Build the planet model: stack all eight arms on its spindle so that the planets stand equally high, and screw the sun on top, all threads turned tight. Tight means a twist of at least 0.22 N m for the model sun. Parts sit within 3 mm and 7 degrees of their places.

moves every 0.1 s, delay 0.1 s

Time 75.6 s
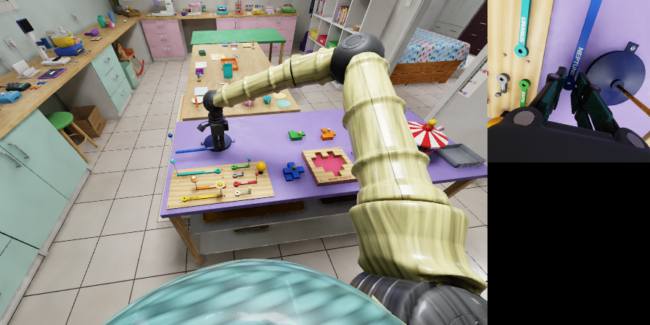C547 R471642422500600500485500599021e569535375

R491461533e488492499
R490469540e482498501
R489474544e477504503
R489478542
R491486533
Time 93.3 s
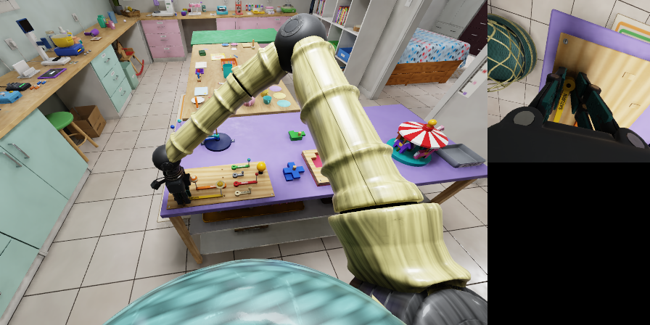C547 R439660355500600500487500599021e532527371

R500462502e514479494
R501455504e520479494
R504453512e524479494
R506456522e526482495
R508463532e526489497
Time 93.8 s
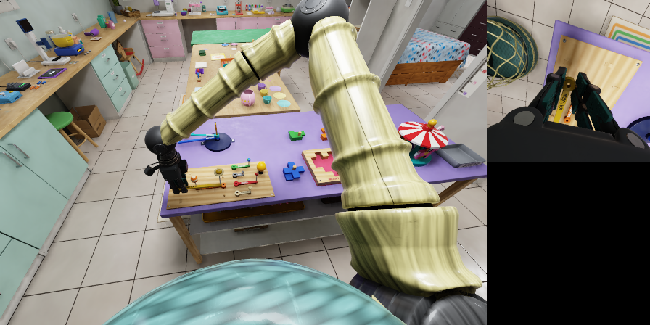C547 R440638359500600500487500599021e543516368

R511471540e525496499
R512477545e524500500
R512481547e520502501
R513487548e517506503
R513491549501499500500e514508504
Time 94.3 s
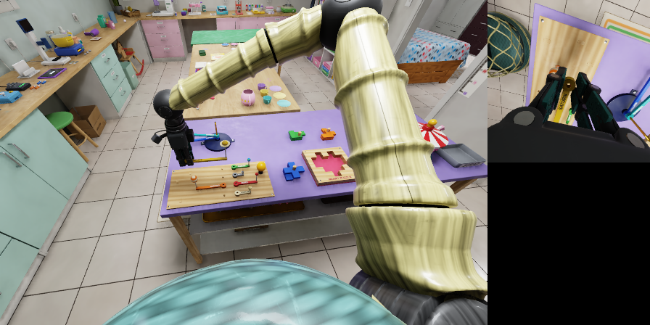C547 R446624382500600499487501599021e555516369

R513495550e511510504
R513497550e508511504
R513499550e506513505
R513500550e504513505
R513500549e500514506
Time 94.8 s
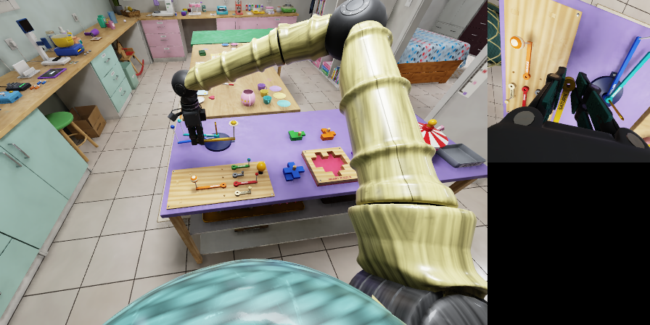C547 R454622408500600499486501599021e559523371

R513500549e499515506
R513499550501499500500e497515506
R513500549e494515506
R512500548e491515506
R511501545e491515505
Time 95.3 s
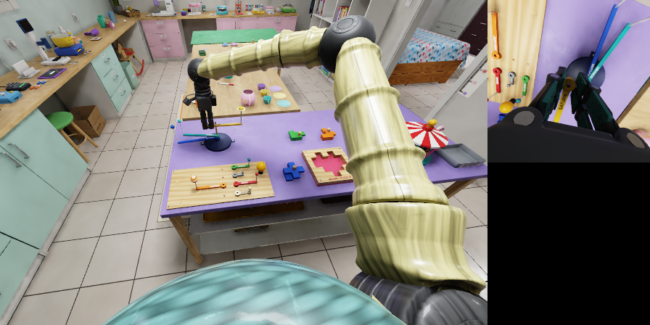C547 R461622435500600499485501599021e558531375

R508503535
R506505523
R503506510
R500505502
R499503499
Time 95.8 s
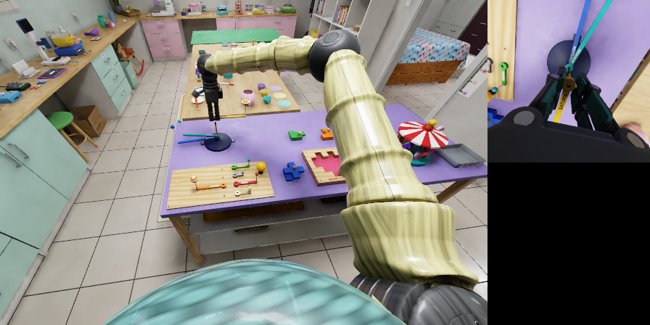C547 R465625449500600500485500599021e555536376

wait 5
R499499499
hold
hold
hold
R500506500
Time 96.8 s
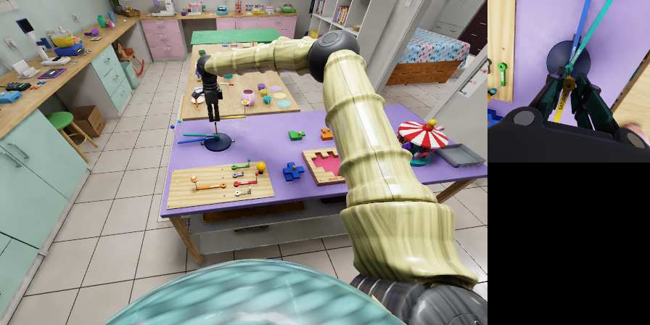C547 R464625449500600500485500599021e554536376

R500513500
R500516500
R499517500
R499523498e498514504
R499530499e499518504
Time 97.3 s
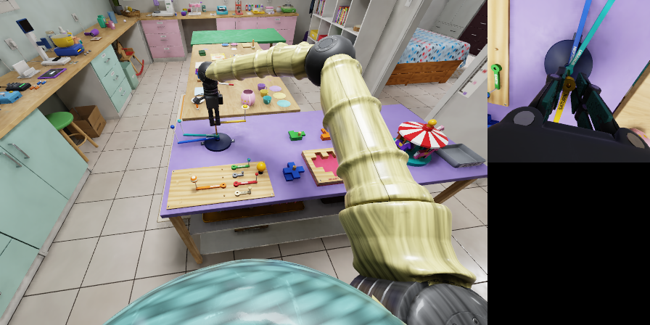C547 R464634449500600500485500599021e553540377

R499533499e498519504
R499531499
R499524499
R499516499500499500513
R499507499
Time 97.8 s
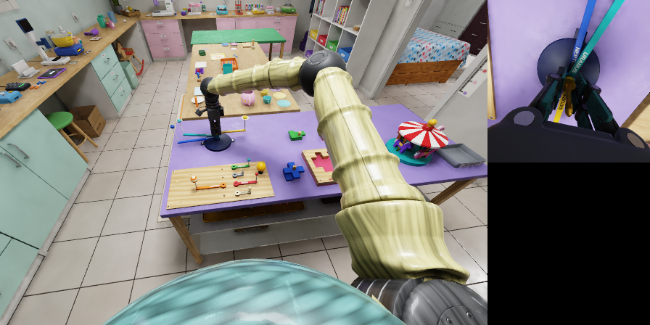C547 R464648449500600500485500599021e552547379

hold
hold
hold
hold
hold
R500488499
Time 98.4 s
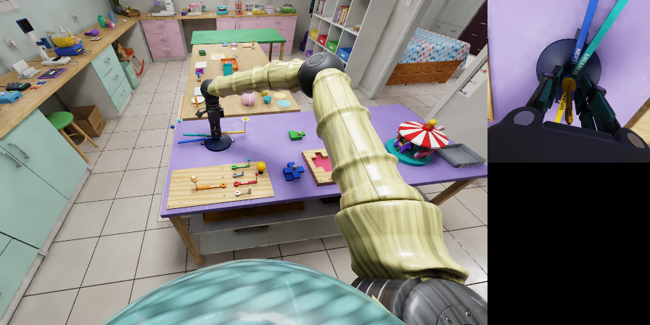C547 R464648449500600500484500599034e552548379

R500474499
R500458500e507479495
R500450497e508477495
R502451489e514472492
R504456478e518470491
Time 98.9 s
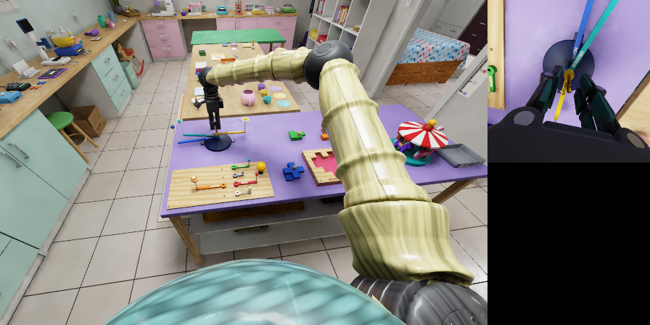C547 R464630448500600500484500599034e556537376

R507474464e525475491
R508493452e528479491
R510509448e527485492
R510515447e525489493
R510518447e522493494
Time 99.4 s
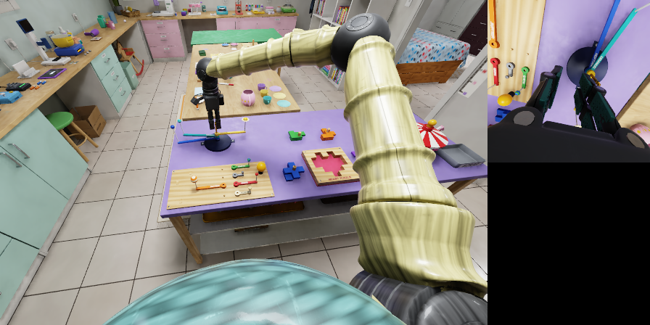C547 R468623426500600501484499599034e570526372

R509517448e519493494
R509517448e516493494
R510518447e515494495
R510517448e512495495
R510517448e510496496
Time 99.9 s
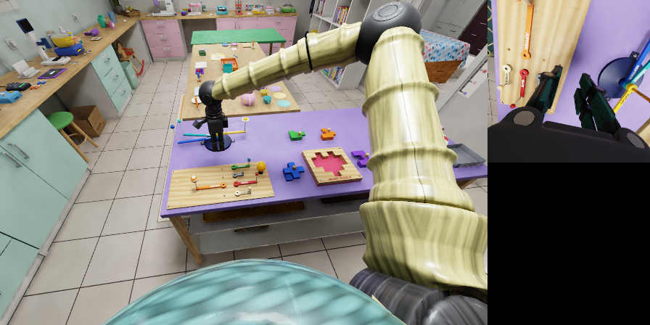C547 R474632398500600501484499599034e578522369

R510517448e508497497
R508516453e504497498
R506517465e500501500
R503517479e498504502
R501514491
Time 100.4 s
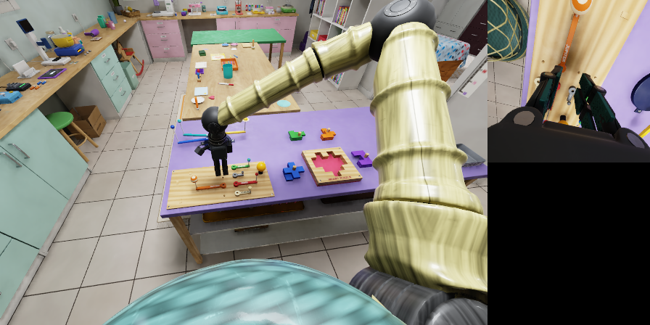C547 R478641375500600501484499599034e580521368

R500508498
R500503500
hold
hold
hold
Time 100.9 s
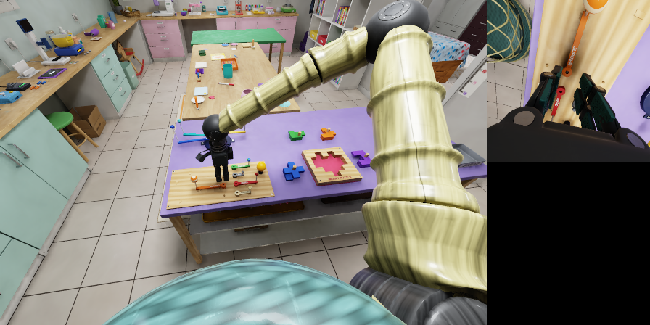C547 R478644374500600500484500599034e579522368

hold
R499511498
R499522497500501500500
R499528497e492516508
R500528497500501500500e493517508
R500524497e493515507
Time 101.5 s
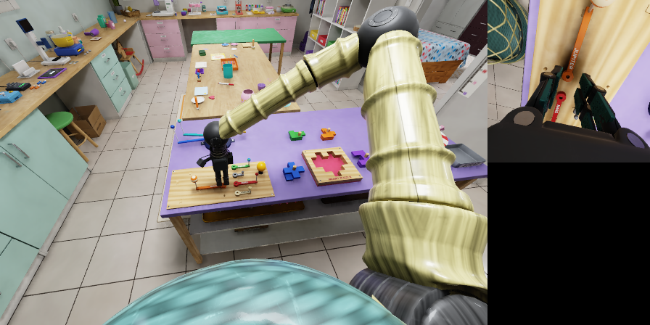C547 R478654373500600500485500599034e576528371

R499517499
R500509500
hold
hold
R500499499500500500466
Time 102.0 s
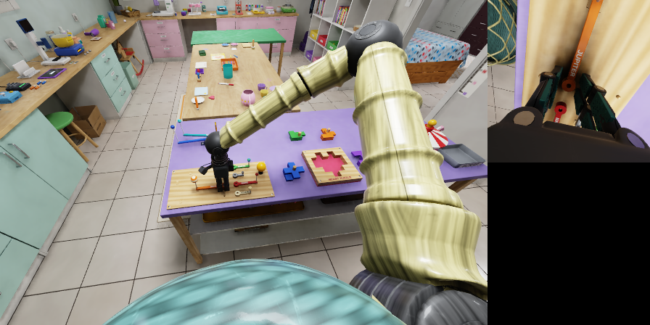C547 R478660372500600500486500599034e574531373

hold
R499500500
hold
hold
hold
